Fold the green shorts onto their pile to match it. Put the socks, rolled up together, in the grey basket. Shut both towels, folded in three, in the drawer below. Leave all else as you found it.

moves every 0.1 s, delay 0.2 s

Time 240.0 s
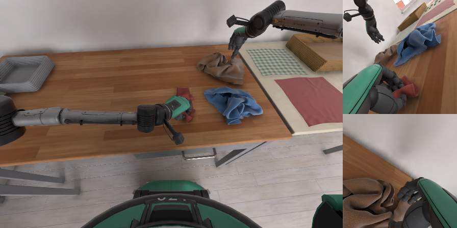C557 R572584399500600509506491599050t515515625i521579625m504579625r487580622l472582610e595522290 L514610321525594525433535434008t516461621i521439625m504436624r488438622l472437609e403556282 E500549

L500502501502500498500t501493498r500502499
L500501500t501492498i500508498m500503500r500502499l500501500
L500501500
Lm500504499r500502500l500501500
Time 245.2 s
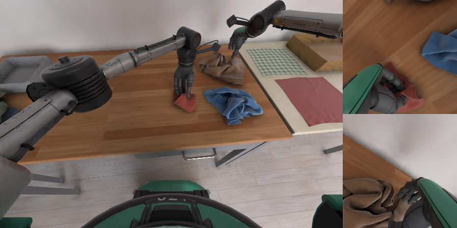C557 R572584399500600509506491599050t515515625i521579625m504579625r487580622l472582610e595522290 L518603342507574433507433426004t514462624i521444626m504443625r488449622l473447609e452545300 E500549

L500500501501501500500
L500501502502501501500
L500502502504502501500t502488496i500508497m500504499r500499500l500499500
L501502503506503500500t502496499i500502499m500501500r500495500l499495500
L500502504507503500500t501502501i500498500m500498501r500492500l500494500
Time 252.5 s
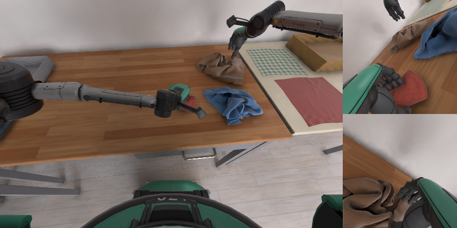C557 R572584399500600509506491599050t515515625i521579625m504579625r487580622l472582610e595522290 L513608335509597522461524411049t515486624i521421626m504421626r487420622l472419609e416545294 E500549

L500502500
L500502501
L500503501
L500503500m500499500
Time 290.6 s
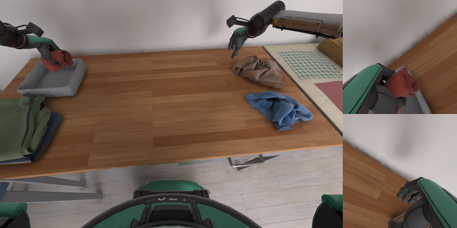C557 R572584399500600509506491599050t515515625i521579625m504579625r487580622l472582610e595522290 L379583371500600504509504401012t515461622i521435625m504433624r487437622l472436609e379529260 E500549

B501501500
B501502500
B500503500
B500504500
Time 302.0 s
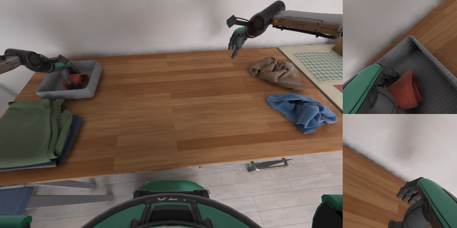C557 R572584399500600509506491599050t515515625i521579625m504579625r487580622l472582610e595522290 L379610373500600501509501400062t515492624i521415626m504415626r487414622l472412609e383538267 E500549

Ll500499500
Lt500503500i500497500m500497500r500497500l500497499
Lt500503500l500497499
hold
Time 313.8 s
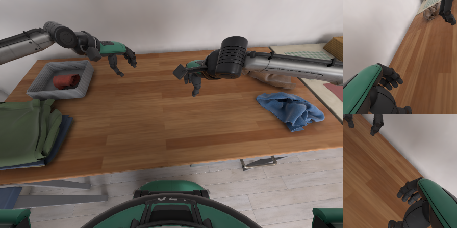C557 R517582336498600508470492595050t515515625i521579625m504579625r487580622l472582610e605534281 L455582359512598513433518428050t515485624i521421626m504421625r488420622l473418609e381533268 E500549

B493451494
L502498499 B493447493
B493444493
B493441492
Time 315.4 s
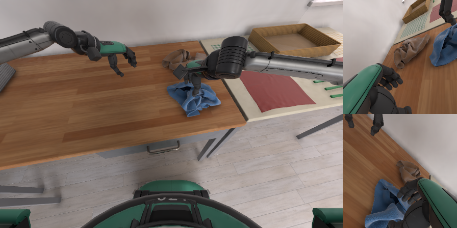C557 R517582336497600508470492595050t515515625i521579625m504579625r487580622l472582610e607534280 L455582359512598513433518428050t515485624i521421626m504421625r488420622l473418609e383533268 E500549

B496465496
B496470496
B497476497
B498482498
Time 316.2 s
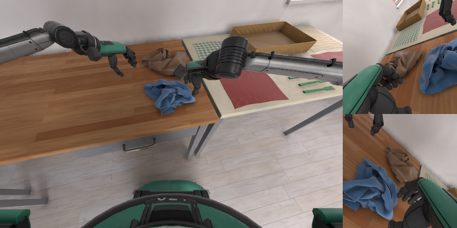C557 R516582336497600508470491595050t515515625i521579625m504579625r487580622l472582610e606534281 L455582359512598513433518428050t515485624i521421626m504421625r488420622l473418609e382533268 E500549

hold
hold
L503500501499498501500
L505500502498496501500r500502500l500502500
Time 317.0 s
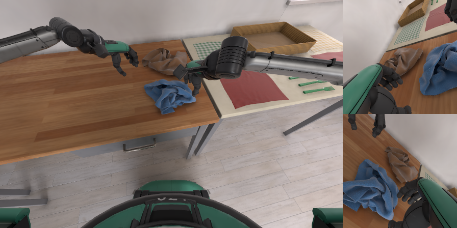C557 R517582336498600508470492595050t515515625i521579625m504579625r487580622l472582610e607534281 L459583361508599508440511421045t515483624i521423626m504422625r488422622l473420609e386533273 E500549

L517507508493488505500t499500500i500501500m500501500
L516508508493487505500t500496500i500504500m500502500r500503500l500503500
L516509507493487504500t500500501i500501500l500501500
L515510507493487504500t500499500r499503500l500503500
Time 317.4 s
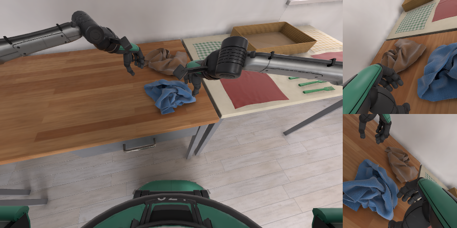C557 R517582336498600508470492595050t515515625i521579625m504579625r487580622l472582610e607534281 L464586363502600499453500412041t515480624i521425625m504424625r488424622l472423609e392532280 E500549

L514511507493488504500t500494499i500503499m500502500l500502500
L514511508493488504500t500499500i500501500m500504500
L514514508492487503500t500496499i500502500m500501500
L513516507492487502500t500502500i500500501m500501500e528500516
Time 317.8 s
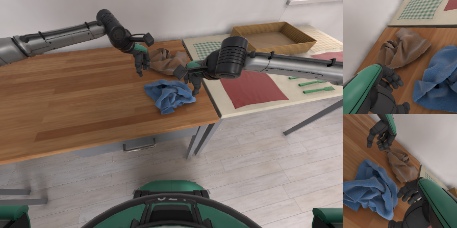C557 R517582336498600508470492595050t515515625i521579625m504579625r487580622l472582610e607534281 L471591366497599486473486405033t515476624i521429625m504426625r487428622l472425609e405532290 E500549

L511516506493489502500t500502500m500501500
L509513506494490501500
L507512504495492501500
L505508503497495501500
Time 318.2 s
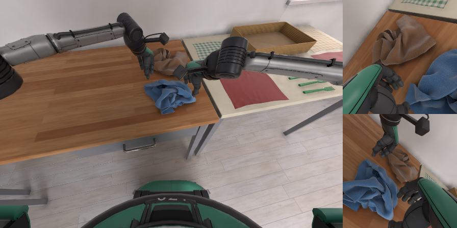C557 R517582336498600508470492595050t515515625i521579625m504579625r487580622l472582610e607534281 L476598369498597474490474404034t515478624i521428626m504428625r487428622l472425609e416533296 E500549

hold
L500501500500499500500
hold
hold
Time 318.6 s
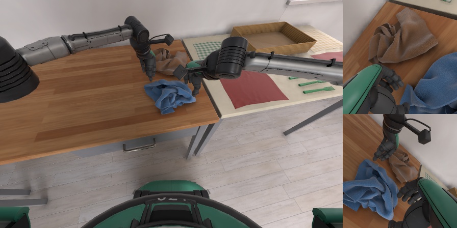C557 R517582336498600508470492595050t515515625i521579625m504579625r487580622l472582610e607534281 L477600369498596471495471404035t515478624i521428626m504428625r487428622l472425609e419534297 E500549

L500501501502499500500
L500503502503497500500t500501500i500499499m500499500r500499500
L500506502505495500500
L500509501506494500500i500499500l500499500
L500511501506493500500
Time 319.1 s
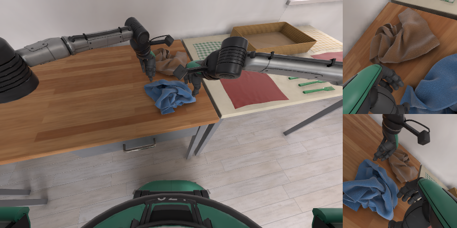C557 R517582336498600508470492595050t515515625i521579625m504579625r487580622l472582610e607534281 L477601370499597474498474403035t515478624i521428625m504428625r487427622l472425609e419535297 E500549

L500511501505494500500
L500511500503497500500
L500510499
L500508499
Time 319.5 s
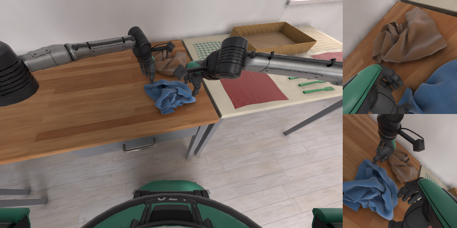C557 R517582336498600508470492595050t515515625i521579625m504579625r487580622l472582610e607534281 L477605371501598481506481402036t515479624i521427626m504427625r487427622l472425609e418536297 E500549

L500505500
hold
hold
hold
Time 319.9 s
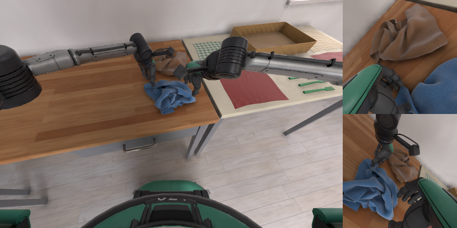C557 R517582336498600508470492595050t515515625i521579625m504579625r487580622l472582610e607534281 L477609371501598482507482402036t515479624i521427626m504427625r487427622l472425609e418538296 E500549

L499500500
L499501500
L500502500
L500502499
L500502499
L500502499
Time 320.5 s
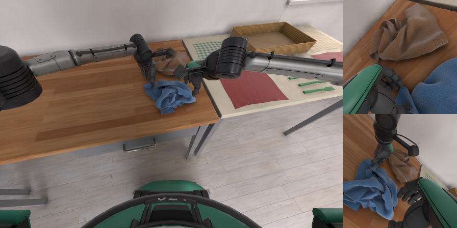C557 R517582336498600508470492595050t515515625i521579625m504579625r487580622l472582610e607534281 L477609371501598482507482402036t515479624i521427626m504427625r487427622l472425609e418538296 E500549

L500502499
L500502499
hold
L500501500t500501501
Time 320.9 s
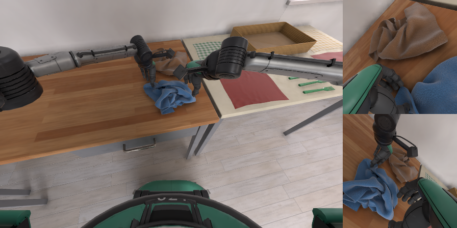C557 R517582336498600508470492595050t515515625i521579625m504579625r487580622l472582610e607534281 L477610371501598482507482402036t515479624i521427626m504427625r487427622l472425609e418539296 E500549

L500501500
L500502499
Lt501500500
hold
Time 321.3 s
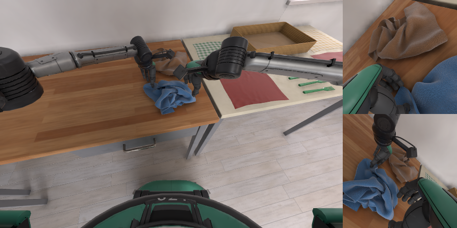C557 R517582336498600508470492595050t515515625i521579625m504579625r487580622l472582610e607534281 L477611371501598482507482402037t515479625i521427626m504427625r487427622l472425609e418539296 E500549

L500501500
L500502500
Lt500501500
Li501499500
hold
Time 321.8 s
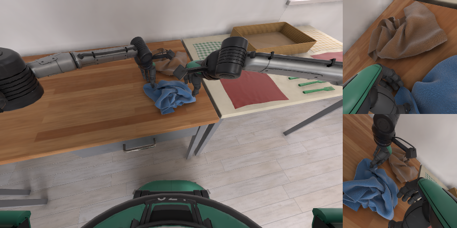C557 R517582336498600508470492595050t515515625i521579625m504579625r487580622l472582610e607534281 L477611371501598482507482402037t515479625i521428625m504427625r487427622l472425609e418539296 E500549

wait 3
L500502499t500497500i500501500r500504500l500505500
Lt501491498i499504499m500502499r500506500l500506500
L500501499t501484496i499508498m500504499
Lt501484496i499508498m500504499
L500501500t502481494i500510498m500505499r500502500l500501500
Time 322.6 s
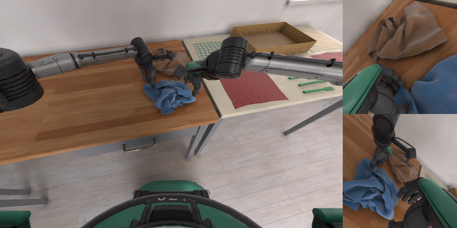C557 R517582336498600508470492595050t515515625i521579625m504579625r487580622l472582610e607534281 L477612370501598482507482402031t515475624i521430625m504428625r487431622l472429609e418540296 E500549

Lt501485496i500508499m500505499l500502500
Lt501491498r501503500l500503500
L500501500t500498501i500503500m500503500r501504500l500504500
Lt500503502i500502500m500502501r500505500l500505500
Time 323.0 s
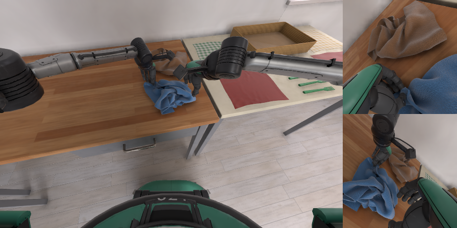C557 R517582336498600508470492595050t515515625i521579625m504579625r487580622l472582610e607534281 L477612370501598482507482402006t516458619i521438623m504434623r487434622l472432609e418540296 E500549

L500501499t499505502i500501500
Lt499506503i500500501r500503500l500503500
L500502499t499507503i500499501r500502500
Lt499506502
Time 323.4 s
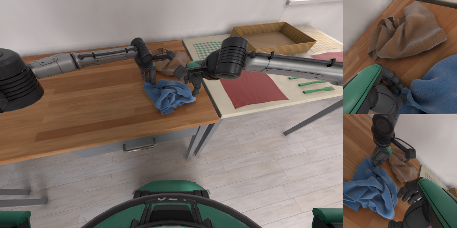C557 R517582336498600508470492595050t515515625i521579625m504579625r487580622l472582610e607534281 L477612370501598482507482402007t516460621i521439624m504436624r487438622l472437609e418540296 E500549

Lt499507502i500498501m500499501r500498500l500498500
L500502499t499509502i500496501m500498501r500495500l500495500
Lt499509502r500494499l500494500
Lt500509501i500497500
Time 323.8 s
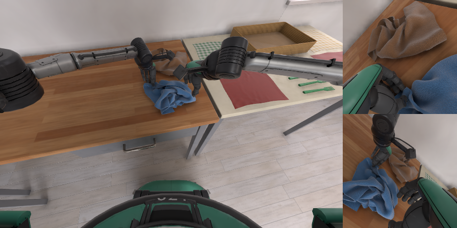C557 R517582336498600508470492595050t515515625i521579625m504579625r487580622l472582610e607534281 L477612370501598482507482402013t515464623i521438625m504436625r487438622l472437609e418540296 E500549

Lt500508501i500497500r500498500
L500501499t500504501i501500500m500502500r500502500l500502500
Lt500497500i500502500m500501500r500505500l500506500
L500502499t501490498i500505499m500502499r500507500l501506500
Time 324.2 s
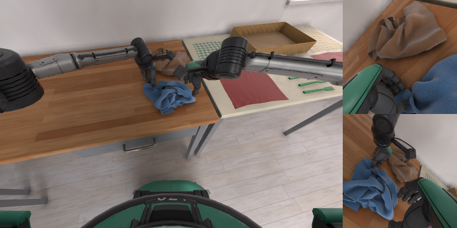C557 R517582336498600508470492595050t515515625i521579625m504579625r487580622l472582610e607534281 L477612370501598482507482402022t515472624i521435625m504435625r487434622l472432609e418540296 E500549

Lt501485496i499507498m500502499
L499501499t502480493i500509497m500504498l500502500
Lt502481493i500508497m500504498
Lt503479491i500511496m500506498l500501500
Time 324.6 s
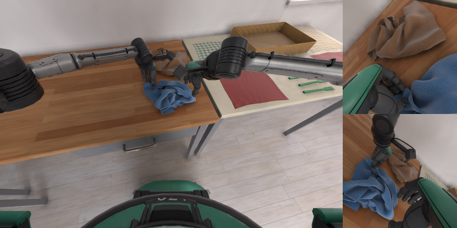C557 R517582336498600508470491595050t515515625i521579625m504579625r487580622l472582610e607534281 L477612370501598482507482402006t515461622i521442624m504438624r487440622l473438609e418540296 E500549

L500501500t503480491i499511496r500501500
Lt503480491i499512496m500505499l500501500
Lm500505499r500502500l500502500
L500502500t503479490i499514495m500506498r500502500l500502500
L500502499t503478489i499515495m500506498r500503500l500503500
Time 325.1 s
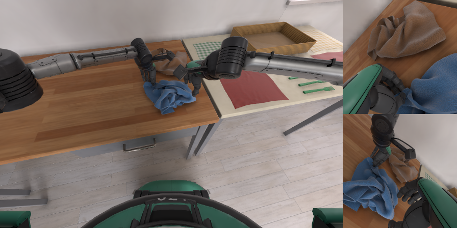C557 R517582336498600508470491595050t515515625i521579625m504579625r487580622l472582610e607534281 L477612370501598482507482402001t516457621i521441624m504441624r487442622l472440609e418540296 E500549

Lt503477489m500506498
Li500516494m501507498
L500502499500500500500i500517494r500501500l500501500
Lt503476488m501507497r500501500l500501500
L500502499t503476488m500508497r500502500
Li499518493l500501500
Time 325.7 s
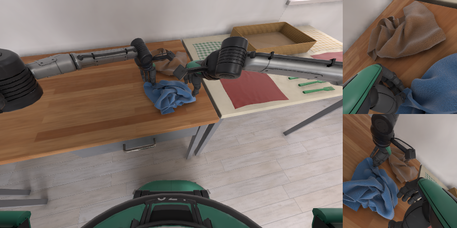C557 R517582336498600508470492595050t515515625i521579625m504579625r487580622l472582610e607534281 L477612370501598483507483402001t516457622i521441625m504442624r487445622l472443609e418540296 E500549

Lt503475487l500501500
L500501499
Lm501508497r500501500l500501500
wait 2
L499499499t504474487
L499498499501500500500i500518493
L498495499501499500500
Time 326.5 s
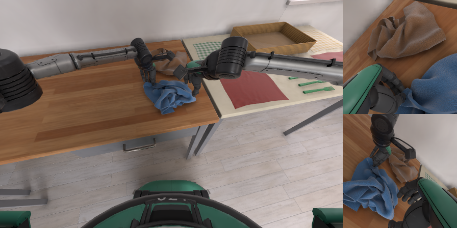C557 R517582336498600508470492595050t515515625i521579625m504579625r487580622l472582610e607534281 L477611369501598483507482402000t515457622i520442625m504443625r487447622l472445609e417540296 E500549

L497492499501498500500l500501500
L497489499502498500500i500519492m500509496
L497488499502499500500r500501500
L497488499502499501500
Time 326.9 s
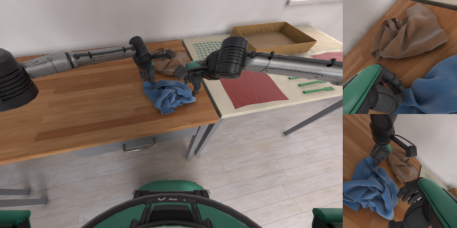C557 R517582336498600508470492595050t515515625i521579625m504579625r487580622l472582610e607534281 L476609369502599484509484402000t515457622i520441625m504442625r487447622l472445609e416539295 E500549

L497488499502498501500
L497489499502498500500
L497490499502499500500
L498493499501499500500
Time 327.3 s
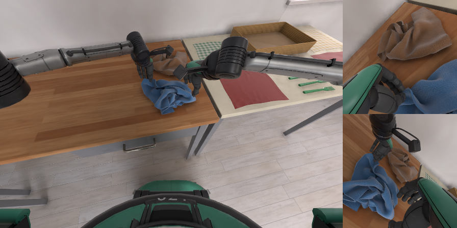C557 R517582336498600508470492595050t515515625i521579625m504579625r487580622l472582610e607534281 L475604369501599488511488401000t515457622i519441625m504443625r487448622l472446609e413536294 E500549

L499495500
hold
hold
hold
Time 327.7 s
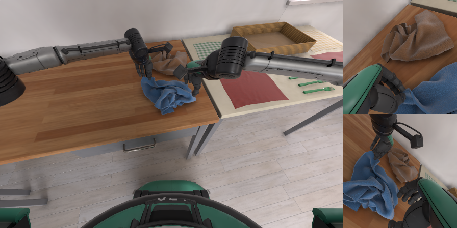C557 R517582336498600508470492595050t515515625i521579625m504579625r487580622l472582610e607534281 L474601369501599489512489401000t515457622i519441625m504443625r487448622l472446609e412536294 E500549

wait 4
L498497499501499500500
L495493498
L491489497502498501500
L488487496502497501500
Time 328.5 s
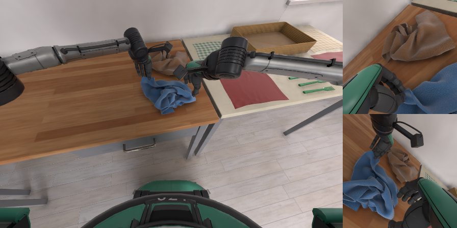C557 R517582336498600508470492595050t515515625i521579625m504579625r487580622l472582610e607534281 L474601369501599490513490401000t515457622i519441625m504443625r487448622l472446609e412536294 E500549

L485485496502496500500
L484484495502496500500e486490492
L483483494502496501500
L483483494502496501500
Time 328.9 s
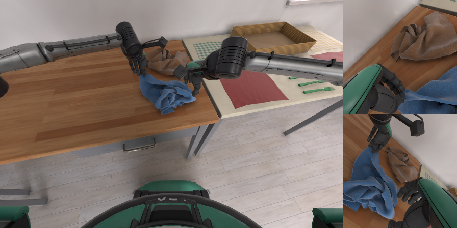C557 R517582336498600508470492595050t515515625i521579625m504579625r487580622l472582610e607534281 L468595367501600493517493402000t515457622i519441625m504443625r487448622l472446609e407534292 E500549

L482485493502496500500
L482486494502496500500
L482487493502496501500
L482488493502496501500
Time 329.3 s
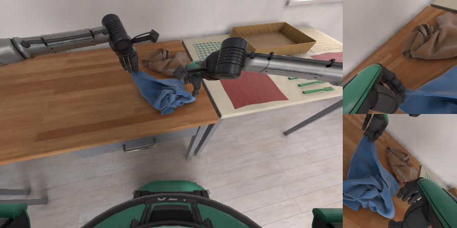C557 R517582336498600508470492595050t515515625i521579625m504579625r487580622l472582610e607534281 L461589365501600497523497403000t515457622i519441625m504443625r487448622l472446609e401530288 E500549

L481489493502495501500
L481490493502495501500
L481491493501495500500
L481492492500495500500
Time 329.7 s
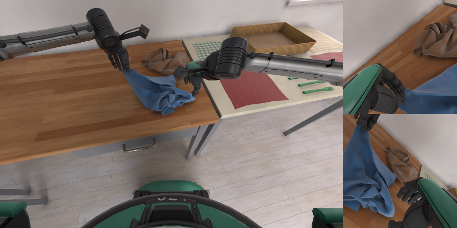C557 R517582336498600508470492595050t515515625i521579625m504579625r487580622l472582610e607534281 L453584362500600500530500404000t515457622i519441625m504442625r487448622l472446609e395529283 E500549

L481492491500495500500e489494489
L481492490500495500500
L481493490500495500500
L481493489499495500500
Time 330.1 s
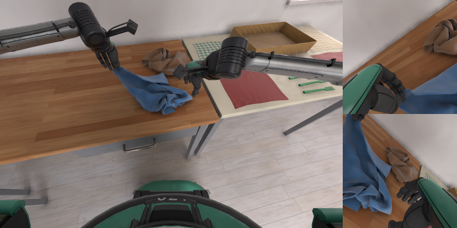C557 R517582336498600508470492595050t515515625i521579625m504579625r487580622l472582610e607534280 L445580359500600501536501407000t515457622i519441625m504442625r487448622l472446609e390527278 E500549

L480493488499494500500
L480493488500494500500
L480494488500495500500
L480495487500495500500
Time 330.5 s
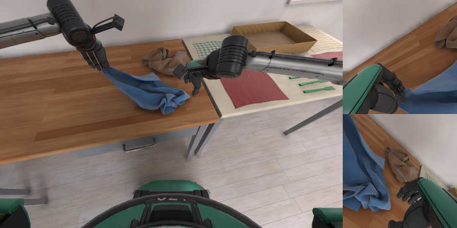C557 R517582336498600508470492595050t515515625i521579625m504579625r487580622l472582610e607534281 L436577354500600501544501410000t514457622i519441625m504442625r487448622l472446609e386526272 E500549

L480496486500494500500
L480497486499494500500
L481497487499495500500
L484498489500496500500
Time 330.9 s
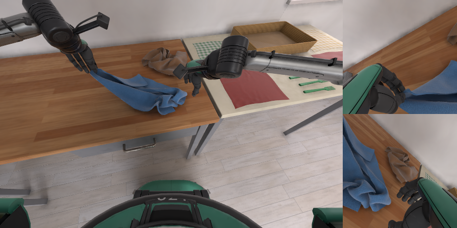C557 R517582336498600508470492595050t515515625i521579625m504579625r487580622l472582610e607534280 L428575348500600501551501414000t514457622i519441625m504442625r487448622l472446609e381526265 E500549

L488499491500497500500
L492500494
L496499497
L498499499500499500500
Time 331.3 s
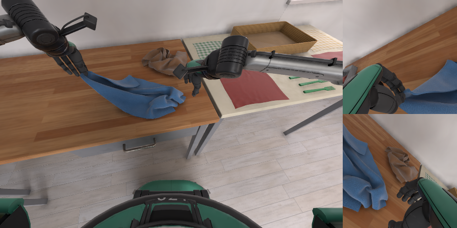C557 R517582336498600508470492595050t515515625i521579625m504579625r487580622l472582610e607534281 L421574344500600501556501417000t514457622i519441625m504442625r487448622l472446609e378527258 E500549

hold
hold
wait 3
R495500501501500500500
R489501504503499501500t500501500i500499500m500499500r500499500l500499500
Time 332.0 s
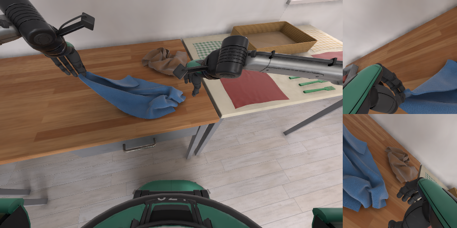C557 R517582336498600508470492595050t515515625i521579625m504579625r487580622l472582610e607534281 L420574344500600501556501417000t514457622i519441625m504442625r487448622l472446609e377527258 E500549

R482502506504498502500 L500500500
R477503508506498502500t500502500i500498500m500498500r500498500
R472503510508497503500t500506500m500499500l500499500
R468504512508497503500t500502500i500498500m500498500r500498500e479507515
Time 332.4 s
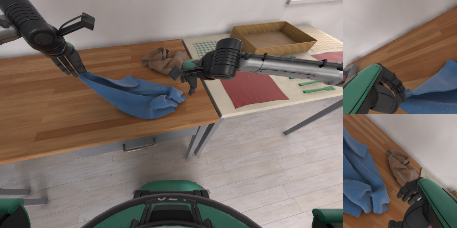C557 R511582338496599512469487594049t515515625i521579625m504579625r487579622l472581610e603536284 L421574344500600501556501417000t514457622i519441625m504442625r487448622l472446609e377527258 E500549

R467506512508497503500t500504500i500498500l500498500e477507515
R467506512509497503500t500499500i500498500m500498500r500498500l500499500e477510513
R468507512509497503500l500498500e477513512
R468507512509497504500t500500499i500498500m500498500r500498500e477513511
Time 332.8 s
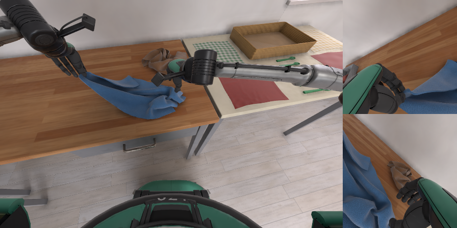C557 R497585343491597523466475590042t515519625i521576625m504577625r487577622l472579610e593540291 L421575344500600501556501417000t514457622i519441625m504442625r487448622l472446609e377527258 E500549

R468508512509497504500t500505499i500498500m500499500l500498500e476513510
R468508513509497503500t500501500i500499500m500499500l500499500
R468508513509497503500
R468510512508497504500
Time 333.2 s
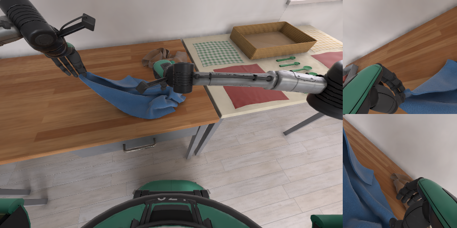C557 R485587348485593533464464586040t515520624i521574625m504575625r487575622l472578610e586544294 L421574344500600501556501417000t514457622i519441625m504442625r487448622l472446609e377527258 E500549

R469511512508498504500
R470512513508498504500e473513503
R472511512507498503500
R476509510506498503500
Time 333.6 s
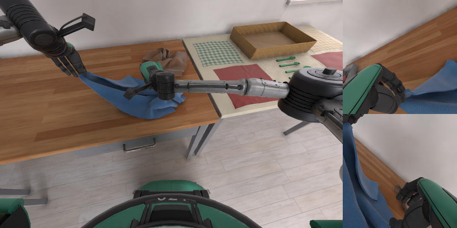C557 R469592355479587544463451579040t515520624i521574625m504574625r487575622l472577610e571551297 L421574344500600501556501417000t514457622i519441625m504442625r487448622l472446609e377527258 E500549

R482508507505499503500
R489505505504499502500
R495503502
R498501501
